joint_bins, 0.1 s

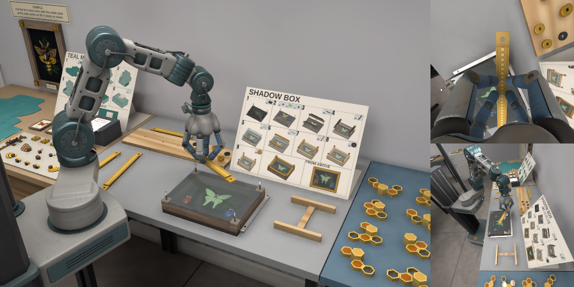R joints -53 80 21 104 0 55 28, 500 -41 122, 0 0 -100, 57 -82 0, 25, tips 0 -22 155, 22 0 155, 0 22 155, -23 0 155. Torso joints 574. Base. Camera -345 -940 846, 62 62 -48, 69 -72 -4

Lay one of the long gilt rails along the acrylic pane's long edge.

136 123 133 121 130 131 104 16 128 128 128 128 128 128 128 128 128 128 128 128 128 128 128 128
